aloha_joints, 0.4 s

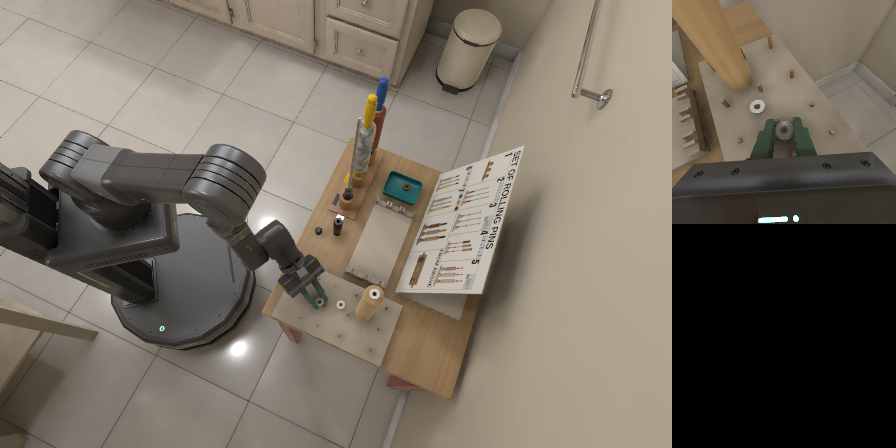R joints 35 69 105 -151 43 -4, 502 -333 33, 35 -65 -67, -88 -48 0, 23. Torso joints 486. Base. Camera 454 -541 1092, 13 36 -92, 97 -24 4
[0.615, 1.212, 1.827, -2.635, 0.743, -0.069, 0.21, 0.486, 0.000, 0.000, 0.000]

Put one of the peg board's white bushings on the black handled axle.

[0.561, 1.011, 1.916, -2.558, 0.648, -0.163, 0.00, 0.486, 0.000, 0.000, 0.000]
